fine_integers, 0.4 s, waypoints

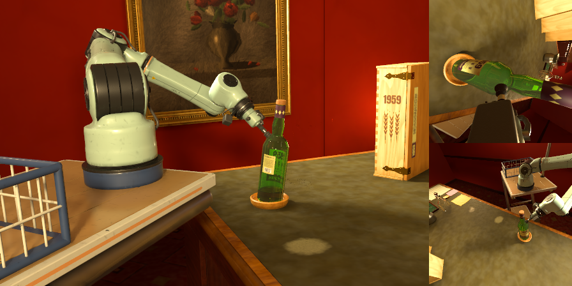R 722 -220 206, -2 -71 -71, -3 -71 71, 0. Camera -445 -675 441, 86 47 -19, 47 -88 -5
72169,-22007,20622,23541,-411,-104,0

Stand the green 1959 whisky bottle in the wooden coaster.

72100,-19430,19862,23593,-405,-129,0
